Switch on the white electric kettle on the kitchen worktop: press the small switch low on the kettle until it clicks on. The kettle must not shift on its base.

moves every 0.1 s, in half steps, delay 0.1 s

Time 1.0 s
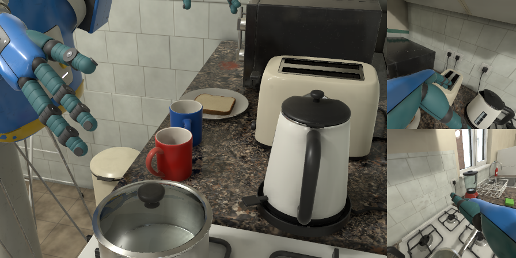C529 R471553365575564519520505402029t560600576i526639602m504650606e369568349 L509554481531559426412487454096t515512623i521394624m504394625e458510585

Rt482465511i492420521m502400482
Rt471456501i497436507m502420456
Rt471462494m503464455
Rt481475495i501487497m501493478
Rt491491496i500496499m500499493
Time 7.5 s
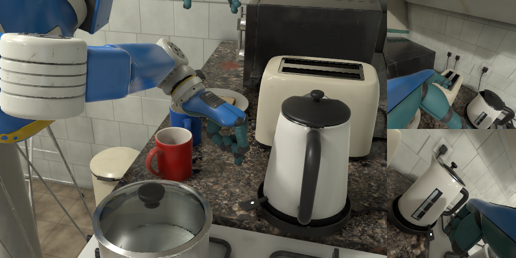C529 R518608420524595480573469439000t521544580i517548624m506543574e454548372 L510554481531559425412487454096t515512623i521394624m504394625e458510586

R455444537501500502500e505436520
R457454533e504434526
R466468525501502502500e502440527
R475474517e499450522
R485486509e498472513
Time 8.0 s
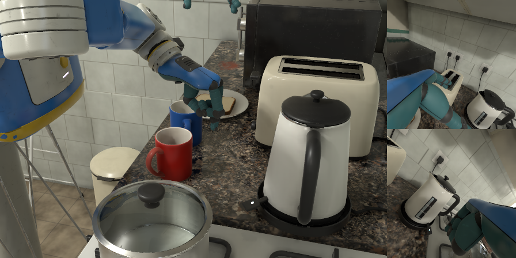C529 R508596429523595481573470438000t521544580i517548624m506543574e455532377 L510554481531559425412487454096t515512623i521394624m504394625e458509585

R495494503501500502500
hold
hold
hold
hold
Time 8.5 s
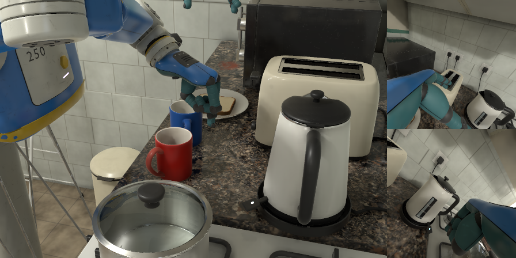C529 R507595430522596481573471438000t521544580i517548624m506543574e455529379 L510554481531559425412487454096t515512623i521394624m504394625e458510585

hold
hold
hold
hold
hold
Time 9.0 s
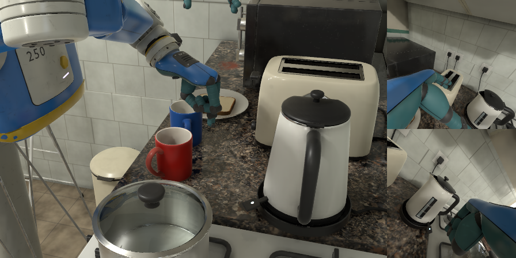C529 R507595430522596481573471438000t521544580i517548624m506543574e455529379 L510554481531559425412487454096t515512623i521394624m504394625e458510585

hold
hold
hold
hold
hold
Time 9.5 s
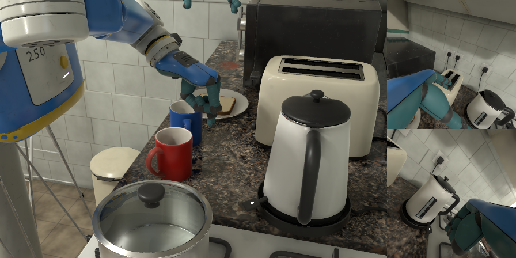C529 R507595430522596481573471438000t521544580i517548624m506543574e455529379 L510554481531559425412487454096t515512623i521394624m504394625e458510585

done
